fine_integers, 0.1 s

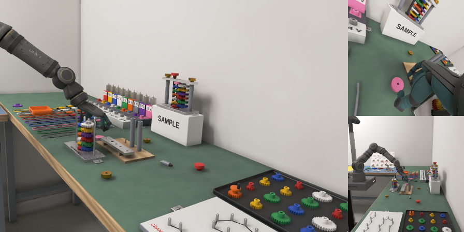R 562 -3 30, 11 9 -99, 65 -76 0, 27, tips 13 12 90, 13 66 92, 5 37 62. Base. Camera 124 -975 333, 61 76 -22, 78 -62 7
56198,-277,2978,-28929,-10739,-2037,2695,1280,1201,9036,1303,6638,9168,530,3673,6222,0,0,0

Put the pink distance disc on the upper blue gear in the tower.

56189,-295,2697,-29011,-10577,-2050,2688,1296,1187,9093,1264,6648,9167,531,3674,6233,1,16,0
